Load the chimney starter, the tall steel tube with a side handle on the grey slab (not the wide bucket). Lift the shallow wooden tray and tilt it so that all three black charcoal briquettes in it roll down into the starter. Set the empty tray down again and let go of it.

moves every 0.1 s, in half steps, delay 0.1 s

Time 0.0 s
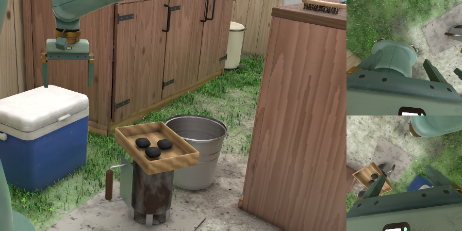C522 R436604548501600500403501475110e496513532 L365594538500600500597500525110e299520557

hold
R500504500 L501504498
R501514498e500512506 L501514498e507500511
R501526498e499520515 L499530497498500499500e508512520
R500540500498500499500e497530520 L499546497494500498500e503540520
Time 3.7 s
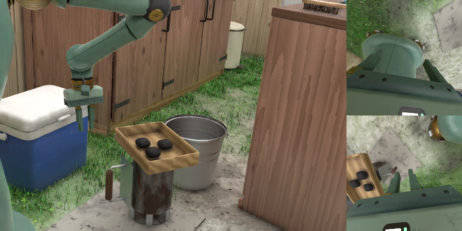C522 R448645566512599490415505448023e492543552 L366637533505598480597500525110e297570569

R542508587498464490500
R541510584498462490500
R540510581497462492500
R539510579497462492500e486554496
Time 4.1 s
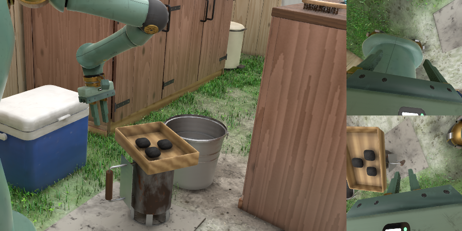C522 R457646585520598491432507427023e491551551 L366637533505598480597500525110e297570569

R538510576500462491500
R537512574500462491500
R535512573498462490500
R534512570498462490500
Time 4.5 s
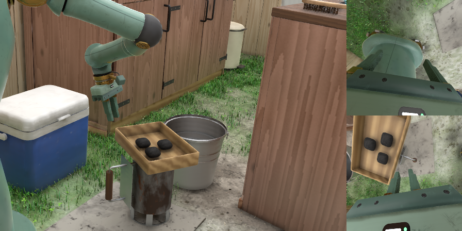C522 R465649601527596495455508411023e488561551 L366637533505598480597500525110e297570569

R533512569500462491500
R532514567500462491500
R531514564499462488500
R528514561499462488500
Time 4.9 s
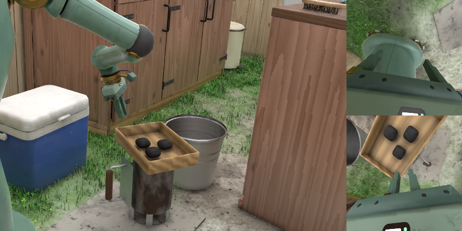C522 R471652615532595500481507402023e483569555 L366637533505598480597500525110e297570569

R527516558500462491500
R526516555500462491500
R525516553500462491500
R524516550498462490500
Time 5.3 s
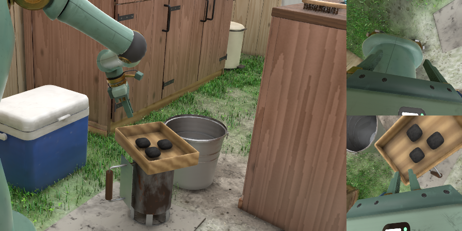C522 R477655628537593508509505401023e477575560 L366637533505598480597500525110e297570569

R521518547498462490500
R519518546499462493500
R519518541499462493500
R514516533499468493500
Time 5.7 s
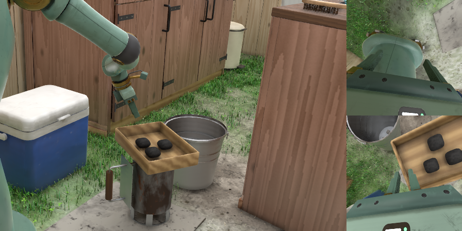C522 R482660637538591516536501407023e473578564 L366637533505598480597500525110e297570569

R511512525501476494500
R505506513
R500500504501496498500
hold
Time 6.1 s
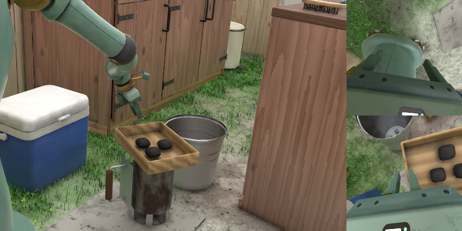C522 R483662642539590521548499412023e470579567 L366637533505598480597500525110e297570569

hold
hold
hold
R501498498
hold
R501498498
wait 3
R508514497
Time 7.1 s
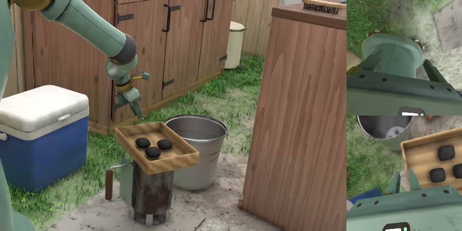C522 R483662642539590521549499413023e470579567 L366637533505598480597500525110e297570569

R515530496
R513540495
R505540498
R503540499
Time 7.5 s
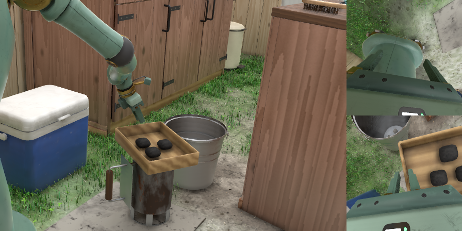C522 R486668641539590520548499413023e467581567 L366637533505598480597500525110e297570569

R500538500
R500532500
R500524500
R500512500
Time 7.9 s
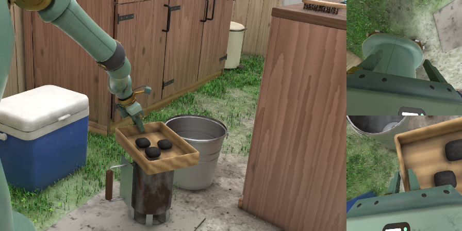C522 R486676641539590520548499412023e461585570 L366637533505598480597500525110e297570569

hold
R500498500
R500498500500500500477
hold
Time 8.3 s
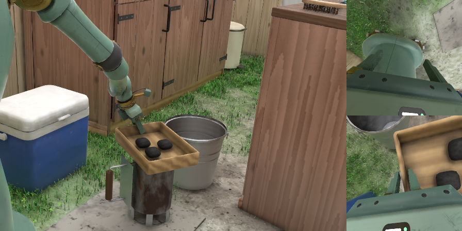C522 R486678641539590521548499412023e459586571 L366637533505598480597500525110e297570569

hold
hold
hold
hold
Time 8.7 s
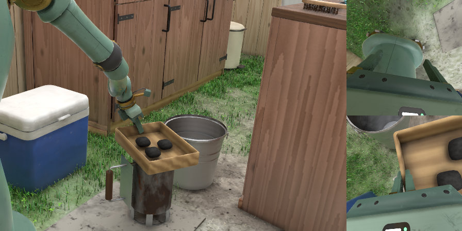C522 R486678641539590521548500412008e459586571 L366637533505598480597500525110e297570569

R500484500
R499466506503500499500
R503442532510500498500
R503422563519500496500
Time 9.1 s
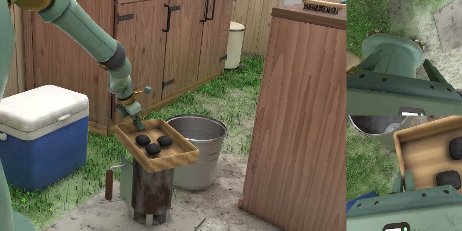C522 R486674642538589523548502412008e462585570 L366637533505598480597500525110e297570569

R504412580524500495500
R505410583528500495500
R504410580531500494500
R502410575534500493500
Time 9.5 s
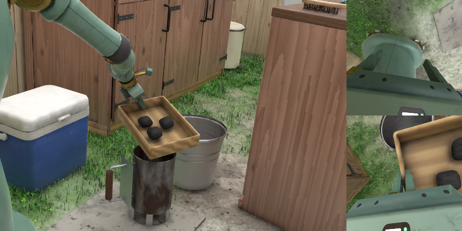C522 R487656660540582541548520415008e465580571 L366637533505598480597500525110e297570569

R499410565536500494500
R501410557536500494500
R500414539536500494500
R498420523537500495500
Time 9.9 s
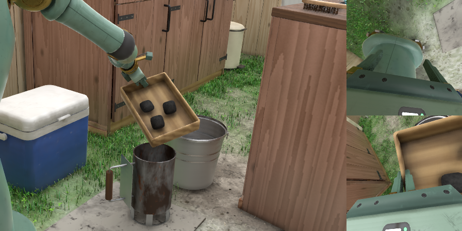C522 R487637673543566562549541423008e468577572 L366637533505598480597500525110e297570569

R498426504536502494500
R495432491533502495500
R495446482528500495500
R496462479522500495500
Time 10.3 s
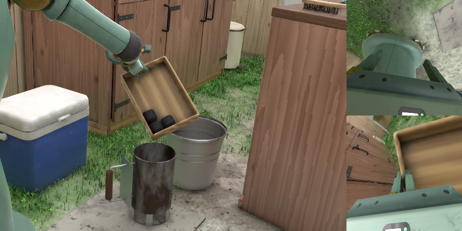C522 R486623674544545577550559437008e474576565 L366637533505598480597500525110e297570569

R500478485511500496500
hold
hold
R499498497
hold
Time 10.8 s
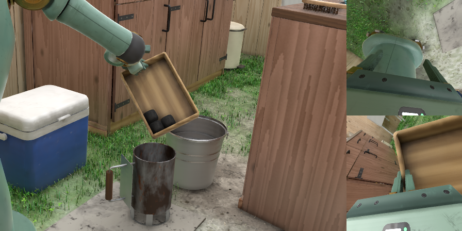C522 R486619672545538581551564442008e476576560 L366637533505598480597500525110e297570569

R500494496
R499486487504500495500
R498474471514500493500
R495464447525500494500
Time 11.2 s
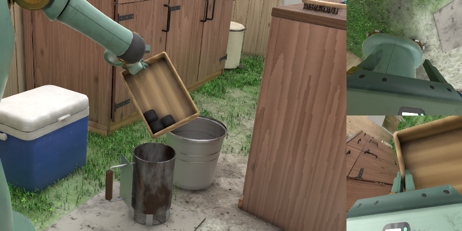C522 R486618671545537581551564443008e477576559 L366637533505598480597500525110e297570569

R493458431530502496500
R493458422533502495500
R492460420536500494500
R494468416536500494500
